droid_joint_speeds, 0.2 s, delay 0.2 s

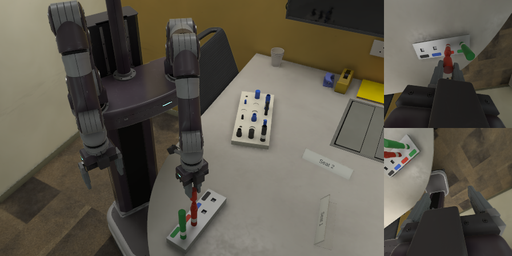R joints 15 4 27 118 0 30 -15, 342 -264 318, 0 0 -100, 0 -100 0, 94. L joints -28 40 28 74 -1 38 31, 468 -22 218, 0 1 -100, 5 -100 -1, 24. Torso joints 809. Base. Camera 1148 -443 1184, -64 40 -65, 54 84 -1

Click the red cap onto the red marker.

[0.00, 0.00, 0.00, 0.00, 0.00, 0.00, 0.00, 0.00, 0.02, 0.13, 0.01, -0.07, 0.00, -0.06, -0.02, 1.00, 0.000, 0.000, 0.000, 0.00]
